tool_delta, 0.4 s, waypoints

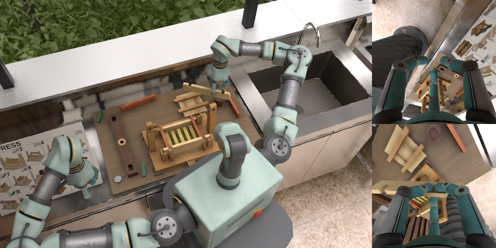R 132 1127 966, -5 100 -5, 60 -1 -80, 11, tips 0 -12 145, 10 4 144, -15 9 147. L -329 1045 472, 0 100 -1, -99 0 15, 31, tips 0 24 147, 20 -12 147, -20 -12 147. Base. Camera 1352, 0 82 57, 100 0 0

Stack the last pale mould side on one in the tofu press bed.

R408476543498495442489t500502499i497503500m510494495 L500500500500500500501t500500500i500500500m500500500 B500500500
